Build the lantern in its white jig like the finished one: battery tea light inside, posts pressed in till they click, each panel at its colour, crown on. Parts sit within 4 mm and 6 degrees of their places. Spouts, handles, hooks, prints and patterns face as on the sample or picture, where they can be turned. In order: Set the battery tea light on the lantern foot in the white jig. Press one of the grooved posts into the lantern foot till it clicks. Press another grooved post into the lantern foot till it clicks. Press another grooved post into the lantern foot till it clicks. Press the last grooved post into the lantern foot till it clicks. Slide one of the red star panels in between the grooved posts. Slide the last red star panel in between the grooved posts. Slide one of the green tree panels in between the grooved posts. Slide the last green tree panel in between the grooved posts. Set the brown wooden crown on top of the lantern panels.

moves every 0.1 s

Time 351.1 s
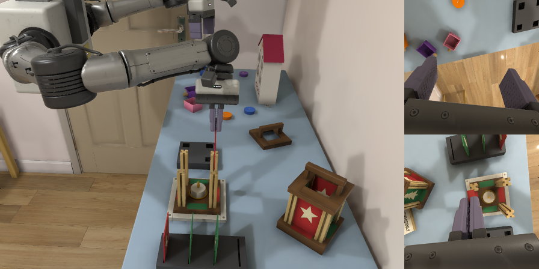C534 R512597400499586449400500503002e437562391 L503577516506599486461490409094e473558595

R500506500
R500506500
R500506500
hold
hold
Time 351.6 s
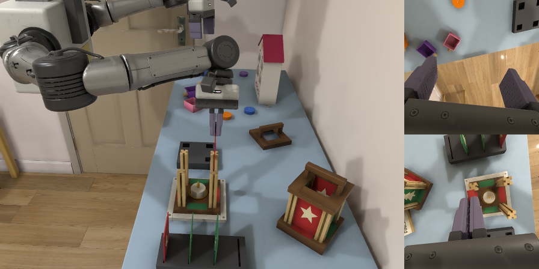C534 R512600400498586449400500504002e438564391 L503577516506599486461490409094e473558595

R500500500
hold
R500501500
R500506500
R500513500
R500524500
R500534500
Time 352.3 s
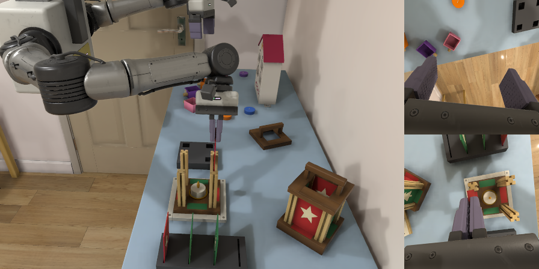C534 R512606400498586449400500504002e438566391 L503577516506599486461490409094e473558595

R500538500
R500537500
R500529500
R500520500
R500512500
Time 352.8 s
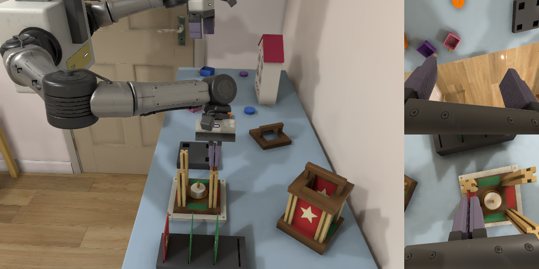C534 R512622400498586449400500504002e439573390 L503577516506599486461490409094e473558595

R500508500
hold
R500501500
hold
hold
R500500500501500500524
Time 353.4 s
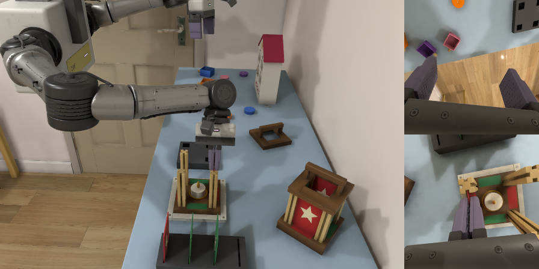C534 R512625400498586449400500504002e439574390 L503577516506599486461490409094e473558595

hold
hold
hold
hold
hold
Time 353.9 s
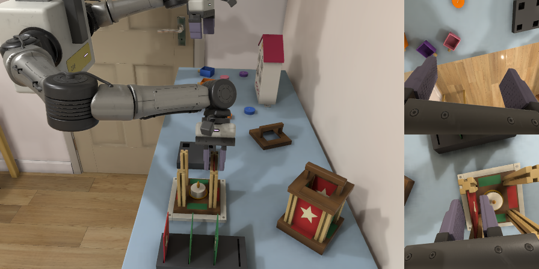C534 R512625400498587450400500504026e439574390 L503577516506599486461490409094e473558595

hold
hold
R500496500
R500491500
R500485500e501491501
R499480498
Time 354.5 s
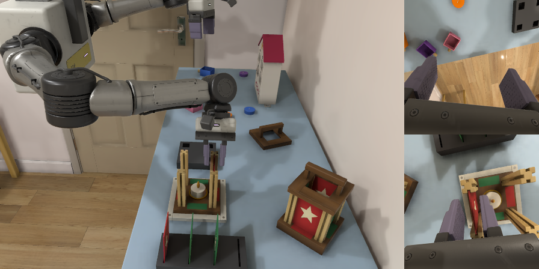C534 R512621400498586450400500504026e438572390 L503577516506599486461490409094e473558595

R494481491
R488485481
R480490468499500501500
R475493459
R472496455500499500500
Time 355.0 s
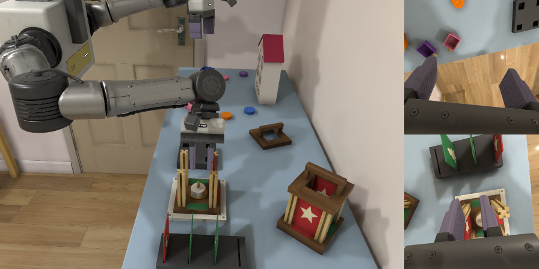C534 R502614385498586449400500504026e428570383 L503577516506599486461490409094e473558595

R472498455
R472501455
R473503456
R475509459
R478514465499500500500
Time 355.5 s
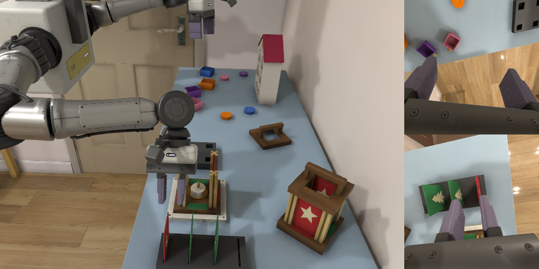C534 R488617361498586450400500503026e409574374 L503577516506599486461490409094e473558595

R486515478
R494514490
R499509497
hold
hold
R500504500
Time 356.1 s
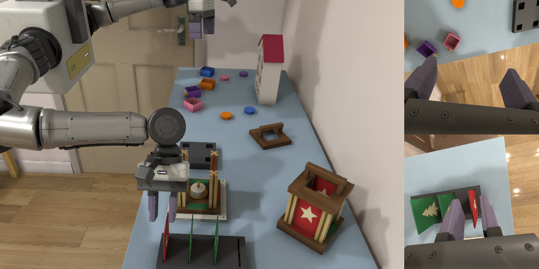C534 R485621356498586449400500503026e405576372 L503577516506599486461490409094e473558595

R501510500
R501516500e502500501
R500518500e503500501
R500515500
R500510501
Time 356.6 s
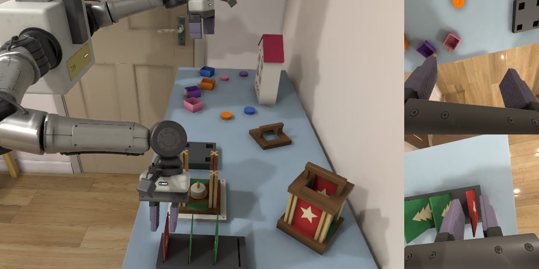C534 R486629356498586449400500503026e406577373 L503577516506599486461490409094e473558595

R500505501
hold
hold
R500500500500500501474
hold
hold
